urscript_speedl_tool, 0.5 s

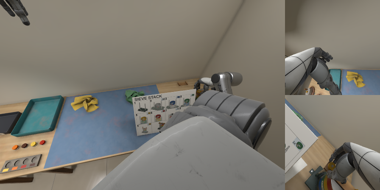R 419 601 510, 2 100 -1, -41 2 91, 30, tips 15 28 134, 25 73 136, 7 74 135, -12 75 132. L -396 113 428, 0 100 0, 69 0 -73, 104, tips 9 10 133, 25 -112 135, 6 -113 135, -11 -113 131. Base. Head -43 52. Camera 783, 0 79 62, 100 0 0

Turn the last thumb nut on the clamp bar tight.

speedl(in_tool([0.001, 0.001, -0.001, 0.00, -0.02, -1.90]), a=5) # right
rq_move(204) # right
set_thumb([0.001, 0.008, 0.002]) # right
set_index([0.000, -0.012, 0.000]) # right
set_middle([0.000, -0.010, 0.000]) # right
set_ring([0.000, -0.012, 0.000]) # right
speedl(in_tool([0.000, 0.000, 0.000, 0.00, 0.00, 0.00]), a=5) # left
rq_move(0) # left
set_thumb([0.000, 0.000, 0.000]) # left
set_index([0.000, 0.000, 0.000]) # left
set_middle([0.000, 0.000, 0.000]) # left
set_ring([0.000, 0.000, 0.000]) # left
set_base([0.000, 0.000, 0.000])
set_head([0.00, 0.00])
